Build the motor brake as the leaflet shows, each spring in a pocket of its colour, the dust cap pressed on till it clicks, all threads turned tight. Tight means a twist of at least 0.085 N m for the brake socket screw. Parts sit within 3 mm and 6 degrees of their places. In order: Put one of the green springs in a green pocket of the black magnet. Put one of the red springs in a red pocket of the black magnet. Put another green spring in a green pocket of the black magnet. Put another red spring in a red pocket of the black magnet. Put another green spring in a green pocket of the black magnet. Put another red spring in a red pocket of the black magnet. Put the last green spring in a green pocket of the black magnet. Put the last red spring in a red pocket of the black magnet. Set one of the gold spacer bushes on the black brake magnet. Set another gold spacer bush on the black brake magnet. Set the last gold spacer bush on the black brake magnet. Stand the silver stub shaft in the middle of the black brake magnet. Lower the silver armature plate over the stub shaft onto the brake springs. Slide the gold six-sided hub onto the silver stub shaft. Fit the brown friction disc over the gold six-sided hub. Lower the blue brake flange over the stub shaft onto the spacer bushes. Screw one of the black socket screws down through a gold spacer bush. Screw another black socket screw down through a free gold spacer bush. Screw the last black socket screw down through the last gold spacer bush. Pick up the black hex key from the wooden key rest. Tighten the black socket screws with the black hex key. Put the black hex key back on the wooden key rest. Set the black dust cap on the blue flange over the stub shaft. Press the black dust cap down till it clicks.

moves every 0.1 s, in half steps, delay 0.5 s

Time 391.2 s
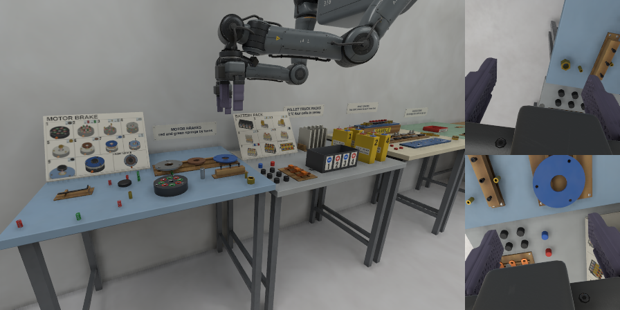C518 R489534517500600500459500591094e577489534 L499520422500600500459500591094e588476421

hold
B501500503
B502499511
B504498523
B506498534
B507498544
B509497553
B510496561
B512496567
B513496571
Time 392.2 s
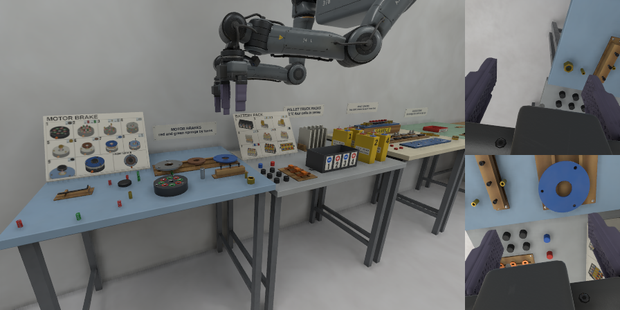C518 R485534508500600500453500588094e572489531 L501520415500600500453500588094e590476420

B513495575
B513495576
B513496575
B512496573
B512496569
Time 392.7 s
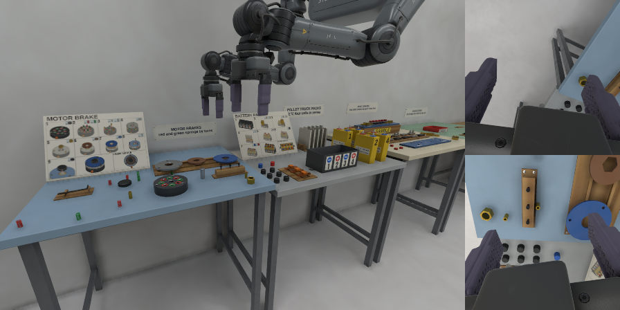C518 R476534474500600500433500575094e555489518 L515520388500600500433500575094e600476414

B511496564
B510497557
B508497549
B506498539
B505498529
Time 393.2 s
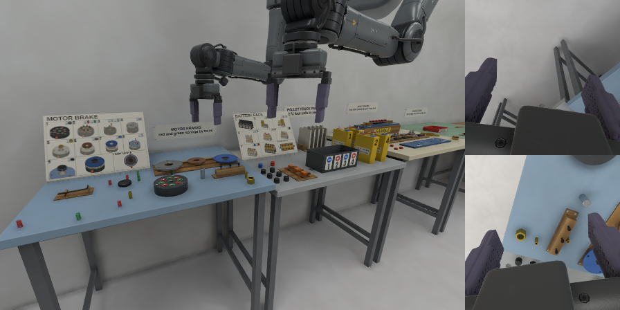C518 R477534433500600500415500553094e541489497 L539520361500600500415500553094e613476410

B503499518
hold
hold
hold
hold
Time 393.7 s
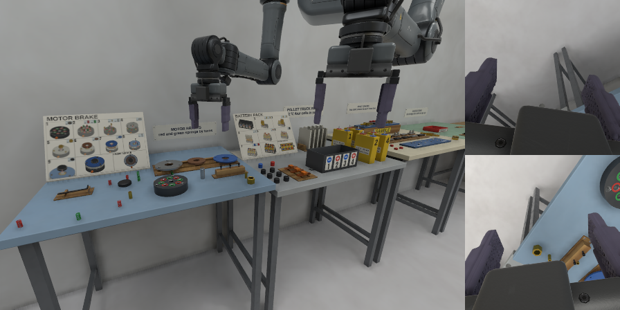C518 R484534409500600500407500537094e535489483 L557520349500600500407500537094e621476410

hold
hold
R486512516500486502460
R472528535500468504460
R459542554500452504460
R450550564500442504460
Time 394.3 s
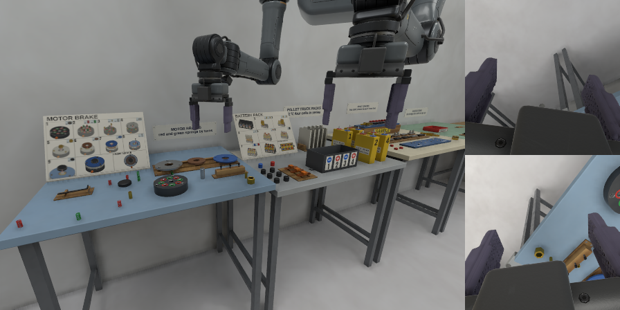C518 R484534407500600500407500536094e535489482 L558520348500600500407500536094e622476410

R444554568501438506460
R443554570501438508474
R443552570501438508500
R445554570503438506500
R444554568503436506500
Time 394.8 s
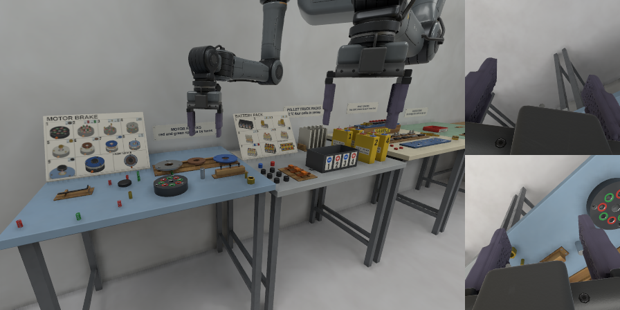C518 R476543418497600499400497502060e537489486 L558520348500600500407500536094e622476410

R444552568503436508500
R445552570505438509500
R445554570505438509500
R443554570505438509500
R443552570507438507500
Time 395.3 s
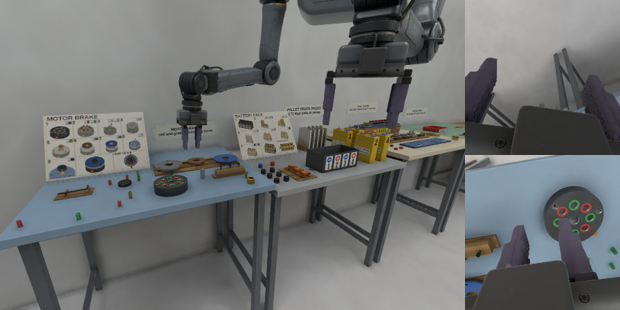C518 R460558437492600498417492444034e533489494 L558520348500600500407500536094e622476410

R446552568507438507500e431468538
R446552568507440509500e436468529
R447554568507440509500e436466516
R446550566509440509500e437468501
R456538551507452507500
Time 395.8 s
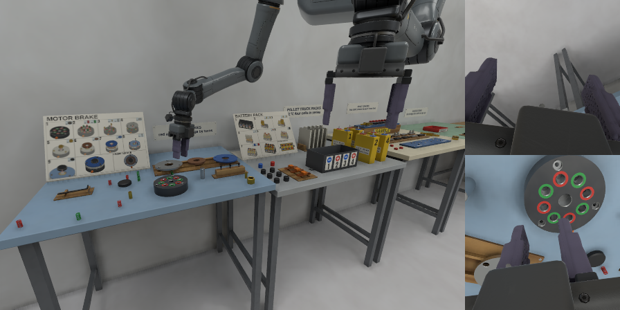C518 R444573457486599496465492407034e514483509 L558520348500600500407500536094e622476410

R470526535505468505500
R486514518502484504500
hold
hold
hold
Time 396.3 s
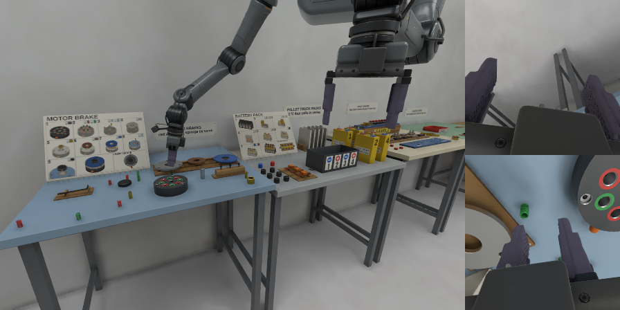C518 R430587474481598495520498402034e497474511 L558520348500600500407500536094e622476410

R502520500502500500500
R502540500
R502540496
R500528498
R500514500
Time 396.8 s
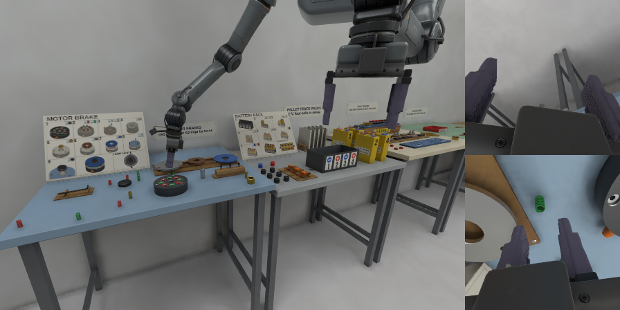C518 R428589477480598494527500404034e495473510 L558520348500600500407500536094e622476410

R500504500
hold
R500500500500500498473
hold
hold
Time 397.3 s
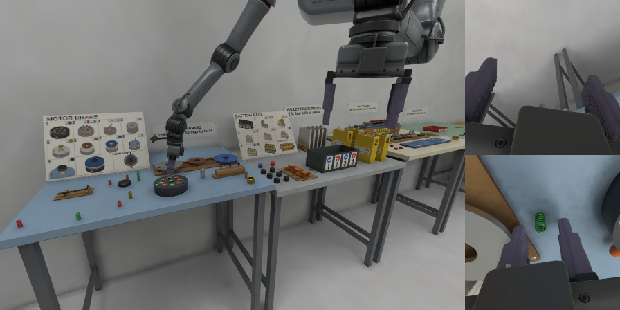C518 R428597476480598495527500404034e492474500 L558520348500600500407500536094e622476410

hold
hold
hold
hold
hold
R500500500500500500496
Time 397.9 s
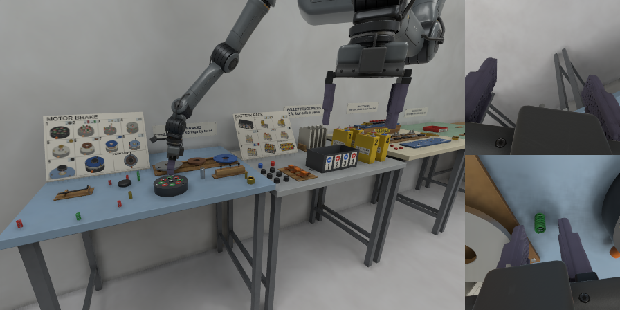C518 R428597476481598495527500404026e492474499 L558520348500600500407500536094e622476410

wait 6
R500476500
R500452498500502500500
R503438488500506500500e524498567
R506434466500512500500
R511458445500524500500
R513486429500532500500
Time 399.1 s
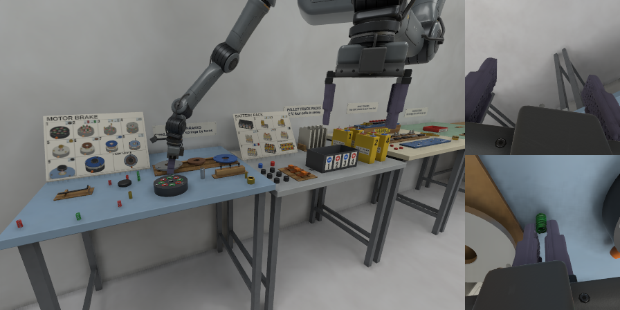C518 R428596476481598495527500404011e493474502 L558520348500600500407500536094e622476410

R515504421500532500500
R513510429500530500500
R508516449500522500500
R506520468500512500500
R503514488500506500500
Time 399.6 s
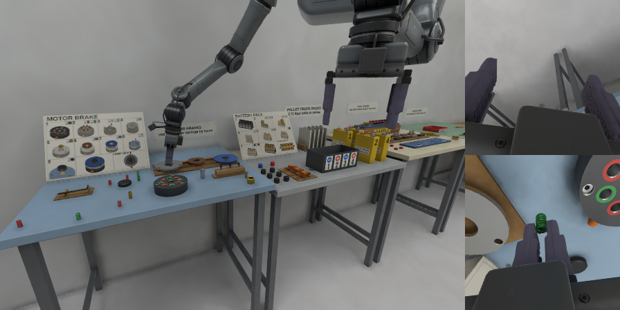C518 R430582468479598498513500401011e498476509 L558520348500600500407500536094e622476410

R500504498
hold
hold
R500500500
R500506500
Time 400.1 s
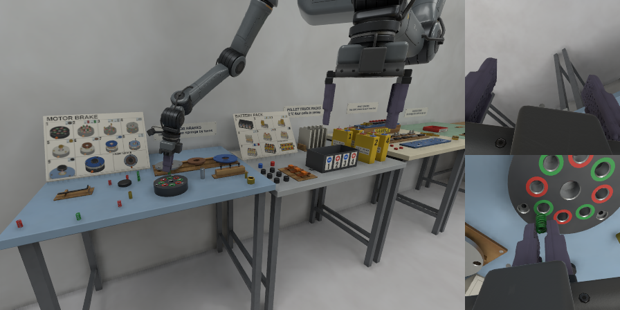C518 R433586453480598502492501400011e499479497 L558520348500600500407500536094e622476410

R500510498
R500510498
R500510500
R500512500
R500512498
R500510500
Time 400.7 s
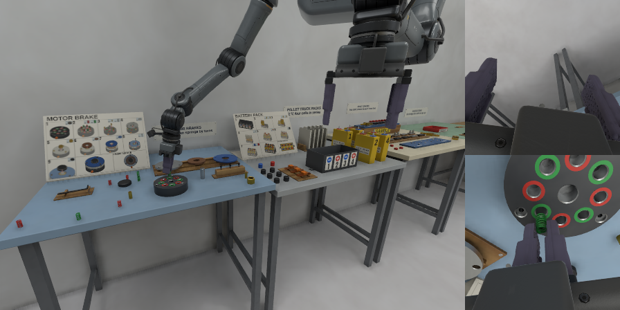C518 R433587453480598502492500400011e498479496 L558520348500600500407500536094e622476410

R500508500
hold
hold
hold
R500500500500500500510
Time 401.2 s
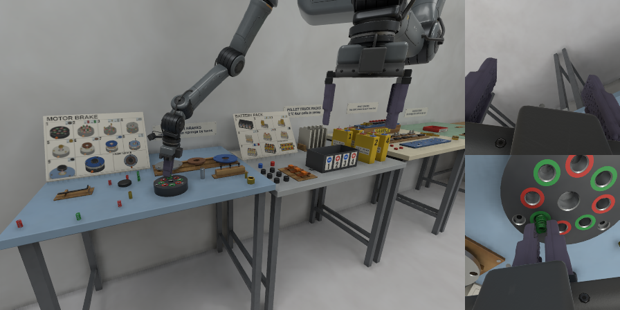C518 R433590453480598502492501400011e498479493 L558520348500600500407500536094e622476410

R500500500500500500509
hold
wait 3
R500492500
R500466502500502502500
R499440506498506502500e526506553
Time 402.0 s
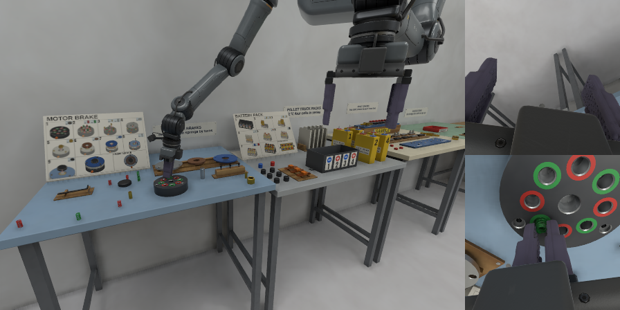C518 R433591453480598502492501400020e497479493 L558520348500600500407500536094e622476410

R501416512494512501500e535506561
R500402516492516501500e539506559
R498396520492518501500e543508545
R498394520492520501500e545512526
R498394520492520501500e548516504
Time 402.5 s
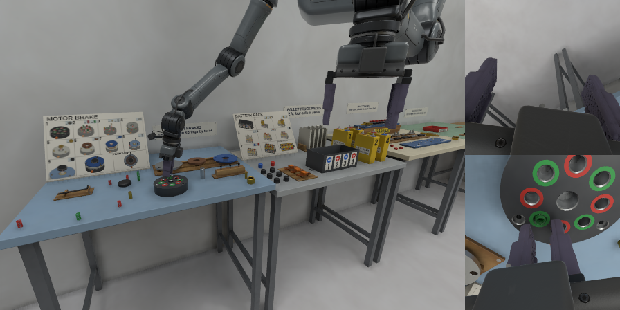C518 R433586453479598502491500400020e500479500 L558520348500600500407500536094e622476410

R497394522492520501500e549522480
R500396520492520501500e549528447
R498396520492520501500e543530407
R496394520492520501500e537524359
R498406518494518501500e529508342
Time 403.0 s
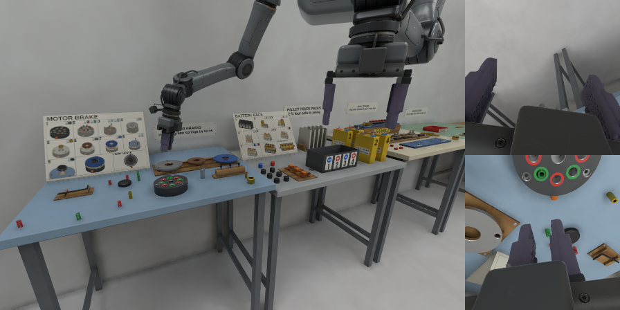C518 R432558458477597498475492404020e512482510 L558520348500600500407500536094e622476410

R505430513496514500500e515496373
R505456509498508500500e505492422
R502478504498504500500e502494468
hold
hold
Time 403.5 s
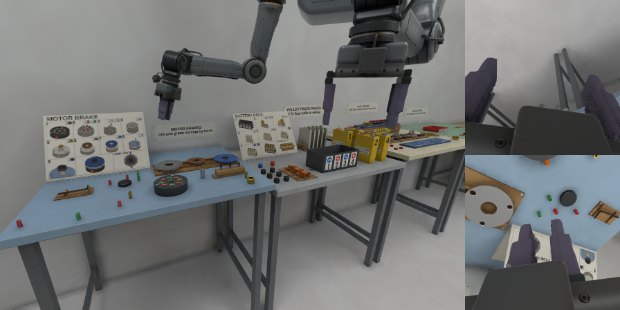C518 R431528464474596494458483411020e524488481 L558520348500600500407500536094e622476410

hold
B500500502
B498498510
B495494524
B492491538
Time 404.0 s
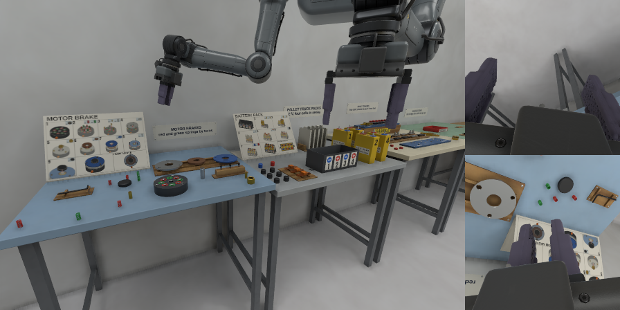C518 R432520466474596493453481414020e525486471 L558520348500600500407500536094e622476410

B490488550
B488486560
B487484567
B487483570
B487482571
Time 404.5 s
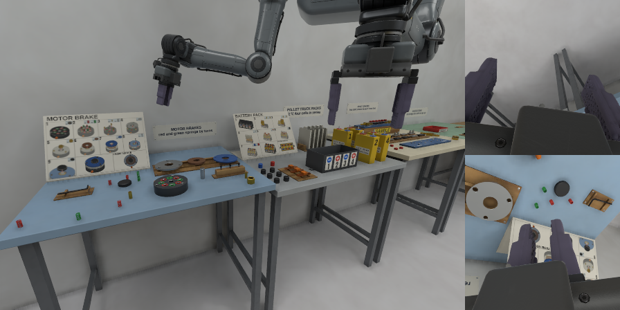C518 R432520459474596492457481411020e524486468 L563520348500600500405500531094e625476415

B487483570
B487485565
B489487557
B491489547
R500500500500500500500 B493491535
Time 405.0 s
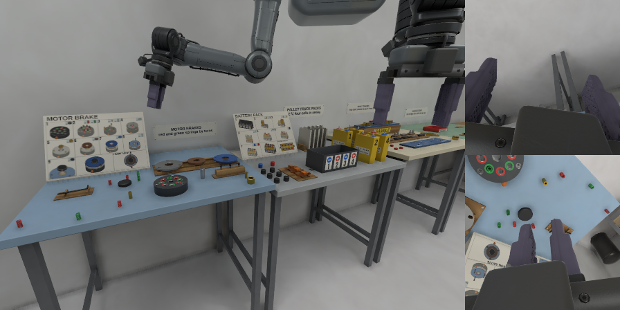C518 R435520427477596486480482404020e521486459 L590520352500600500400500507094e633476432

R500500500 B496495521
hold
hold
hold
hold
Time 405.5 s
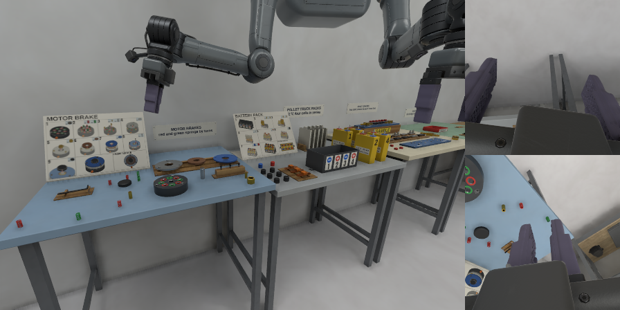C518 R444520400480596482502482402020e521486451 L611520361500600500401500485094e636476448

hold
hold
R500506500e500506500 L500506500
R500516500e500516500 L500516500e500516500
R500524502e500526500 L500524500e500526500
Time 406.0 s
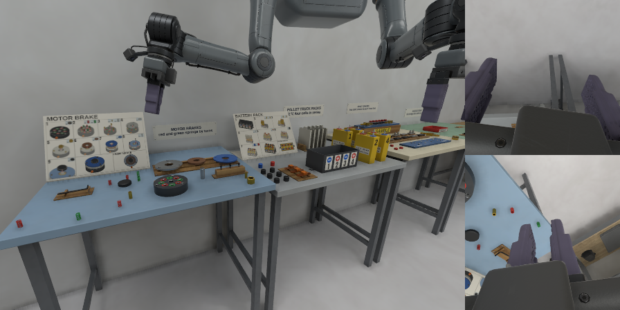C518 R445520397481596481504482402020e521486450 L614520362500600500402500482094e636476448

R500532500e500534498 L500532500e500534500
R500542500e498540502 L500540500e500540500
R500548500e495544509 L500548502e500542502
R500550500e495544511 L500550502e500542502
R500546500e495542507 L500548500e500542500
R500542500e498540502 L500542498e500540500
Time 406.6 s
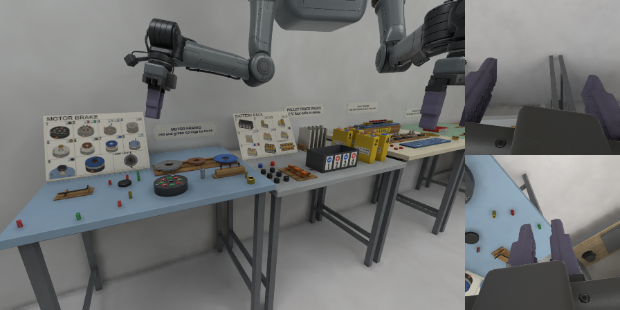C518 R445526397481596481504482402020e521492450 L614525362500600500402500482094e636481448

R500540500e500540502 L500540498e500540500
R500538500e502540498 L500538500e500540500
R500538500e500540498 L500538502e500540500
R500538498e500540498 L500538500e500540500
R500540500e500540500 L500540500e500540500
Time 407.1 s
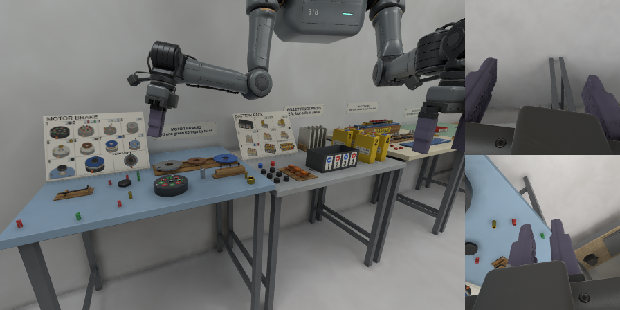C518 R445539397481596481504482402020e520504452 L614538362500600500402500482094e636493449

R500538500e500540498 L500538500e500540500
R500540500e500540500 L500540500e500540500
R500542500e500540502 L500542500e500540500
R500540500e500540498 L500538500e500540500
R500538500e500540496 L500536500e500540500
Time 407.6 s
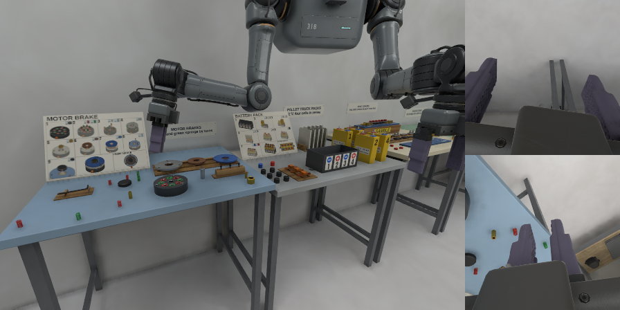C518 R445550397481596481504482402020e520515452 L614549362500600500402500482094e636504449

R500538500e502540496 L500538500e500540500
R500540500e500540500 L500542500e500540500
R500540500e500540502 L500542500e500540500
R500538500e500540500 L500538500e500540500
R500538500e500540498 L500538500e500540500
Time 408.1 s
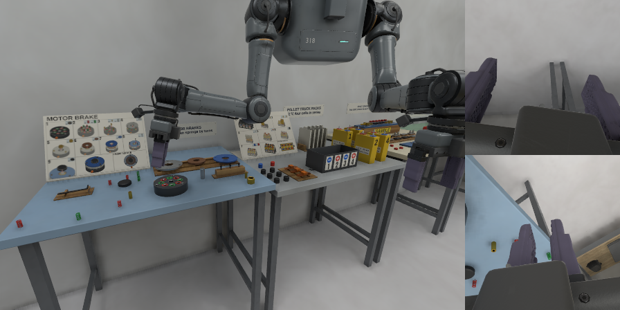C518 R445561397481596481504482402020e520526452 L614560362500600500402500482094e636515449

R500540500e500540498 L500540500e500540500
R500536500e503540494 L500536500e500540498
R500528500e508538485 L500528500e500540498
R500520498e506526487 L500518498e500528498
L500508500
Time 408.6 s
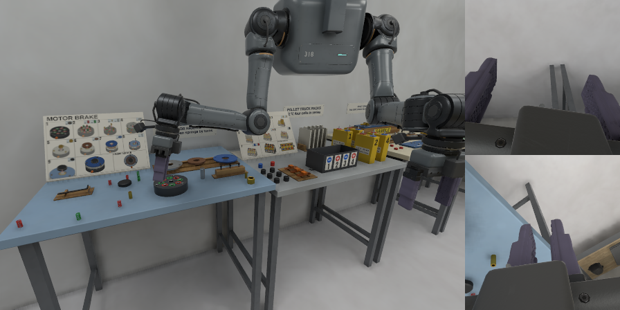C518 R445572397481596481504482402020e520537452 L614572362500600500402500482094e636526449

hold
hold
hold
hold
R483506506500512496514
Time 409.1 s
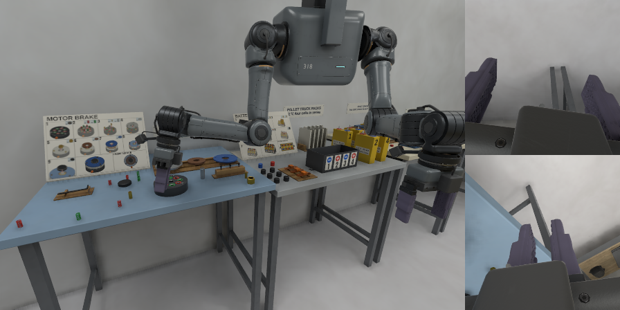C518 R445579397481596481504482402020e522545450 L614578362500600500402500482094e636535448

R464510514501526490500
R443514519500538486500
R431516522500548484500
R424518525502554484500
R422518527504554484500
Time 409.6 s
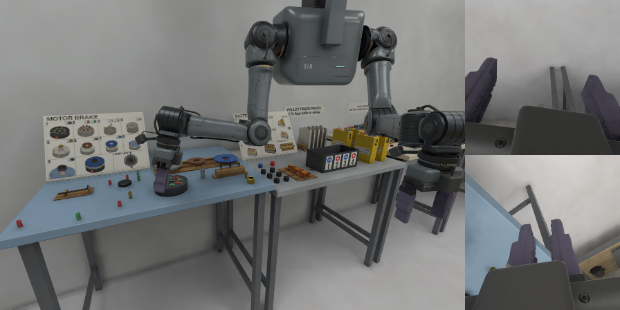C518 R444579398481597482500482402020e520545450 L614578362500600500402500482094e636535449

R422518527506554485500
R424516525506554487500
R426516525505554489500
R430516526507552491500
R443514519507540493500
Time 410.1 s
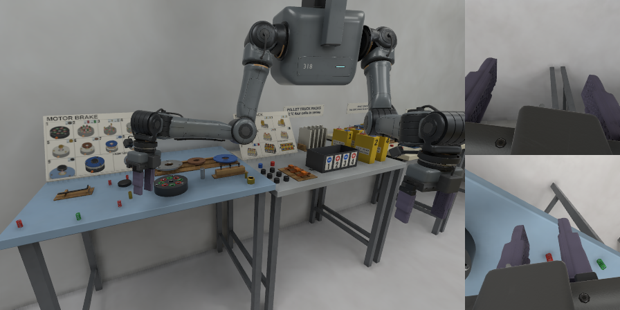C518 R425584404490599490455487412034e504542449 L614578362500600500402500482094e636535449

R462508512504526497500
R483504504502514498500
R496502502
hold
hold
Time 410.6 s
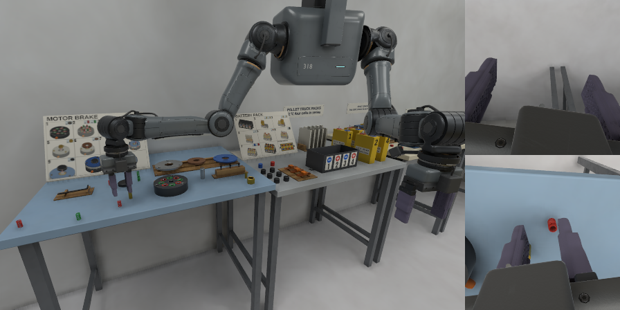C518 R405588411499600499418499443034e483534451 L613578362500600500402500482094e636535449

R502522500
R502540500
R502540500
R500530500
R500516500
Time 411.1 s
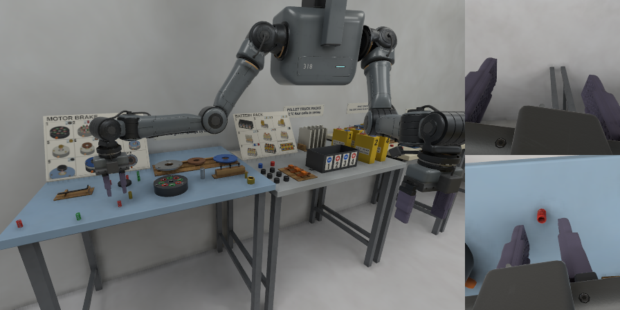C518 R403589411500600500414500448034e481533452 L614578362500600500402500482094e636535449

hold
hold
R500500500500500500473
hold
hold
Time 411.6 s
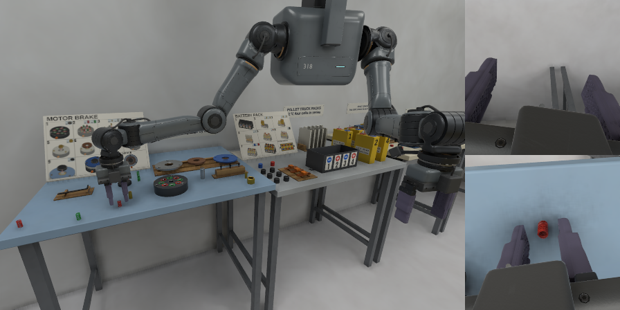C518 R403597411500600500415500448034e480532454 L614578362500600500402500482094e636535449

hold
hold
hold
hold
R500500500500500500496
hold
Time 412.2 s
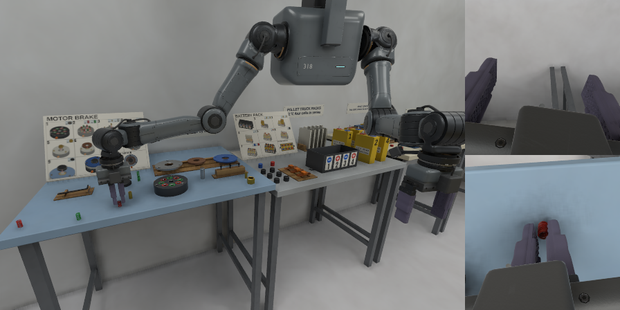C518 R403597411500600500415500448011e480532454 L614578362500600500402500482094e636535449

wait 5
R500476500
R502450500
R515436510500504500500
R531436524500510500500
R555460543500518500500
R573488559500522498500
R583502566500524498500
R583504564500526498500
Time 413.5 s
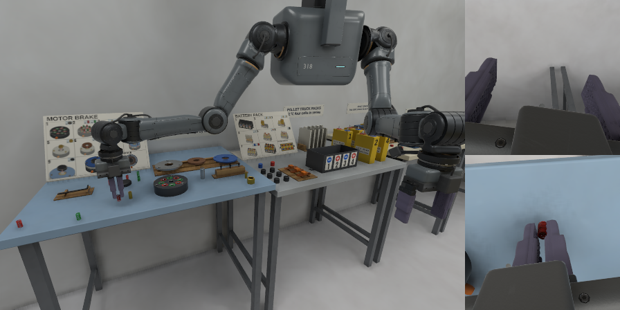C518 R404588412499600500414499449011e483534452 L613578362500600500402500482094e636535449

R577506560502524498500
R570510555502522498500
R550518540500516500500
R528522521500508500500
R511514509
